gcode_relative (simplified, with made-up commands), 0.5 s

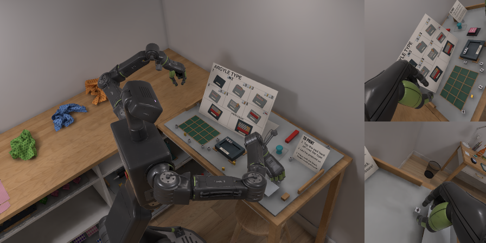R 564 -165 64, 19 4 -98, 21 -98 0, 12, tips 15 28 125, 15 66 126, 7 43 74, -10 40 66, -22 39 60. L 340 398 317, 0 -1 -100, -96 26 -1, 6, tips 15 -31 125, 16 -61 125, 6 -44 74, -10 -40 66, -21 -39 60. Base. Camera -121 -1043 1438, 22 70 -67, 92 -39 -11

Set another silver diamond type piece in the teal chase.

T1 G91 G1 X5.4 Y-2.5 Z-6.1 A0.0 B0.0 C0.0 S12.2
T2 G91 G1 X1.0 Y-0.6 Z-0.4 A0.0 B0.0 C0.0 S5.8
